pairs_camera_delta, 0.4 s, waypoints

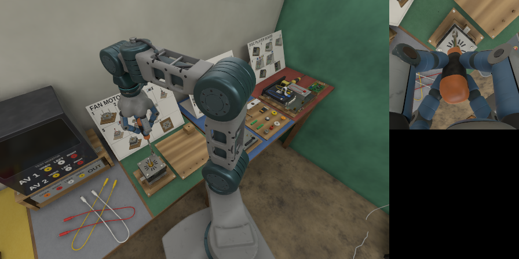R -189 -8 632, 0 66 75, 58 61 -54, 27, tips 0 -23 156, 23 0 156, 0 23 156, -20 0 156. Base. Camera 1562, 0 -66 -75

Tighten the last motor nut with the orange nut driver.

rotation rx=+0.0 ry=+8.1 rz=+9.2 grip=-14 thumb thumb_x=+1 thumb_y=+13 thumb_z=-6 index index_x=-27 index_y=+2 index_z=-15 middle middle_x=+4 middle_y=-28 middle_z=-17 ring ring_x=+19 ring_y=+2 ring_z=-10
